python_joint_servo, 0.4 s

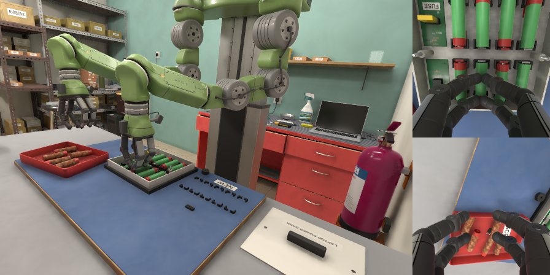R joints 18 -4 75 39 132 150 -8, 515 -281 112, 0 23 -97, -41 89 21, 32, tips 19 -24 146, 18 24 147, -18 24 146, -18 -24 146. L joints -24 -5 67 42 51 -135 -16, 487 9 50, -3 0 -100, 1 100 0, 0, tips 18 7 146, 18 -6 146, -18 -8 146, -18 6 145. Torso joints 688. Base. Camera 837 487 314, -78 -55 -28, -59 80 9
right.servo_j([0.311, -0.072, 1.317, 0.675, 2.302, 2.616, -0.146])
right.gripper.move(0.032)
right.move_thumb(0.019, -0.024, 0.146)
right.move_index(0.018, 0.024, 0.147)
right.move_middle(-0.018, 0.024, 0.146)
right.move_ring(-0.018, -0.024, 0.146)
left.servo_j([-0.422, -0.086, 1.173, 0.736, 0.892, -2.348, -0.279])
left.gripper.move(0.000)
left.move_thumb(0.018, 0.007, 0.146)
left.move_index(0.018, -0.006, 0.146)
left.move_middle(-0.018, -0.008, 0.146)
left.move_ring(-0.018, 0.006, 0.145)
torso.move(0.688)
base.move(0.000, 0.000, 0.000)

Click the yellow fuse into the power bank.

right.servo_j([0.312, -0.083, 1.330, 0.677, 2.298, 2.622, -0.151])
left.servo_j([-0.422, -0.112, 1.259, 0.696, 0.952, -2.425, -0.222])
left.gripper.move(0.036)
left.move_thumb(0.018, 0.026, 0.146)
left.move_index(0.018, -0.027, 0.147)
left.move_middle(-0.018, -0.024, 0.147)
left.move_ring(-0.018, 0.025, 0.146)
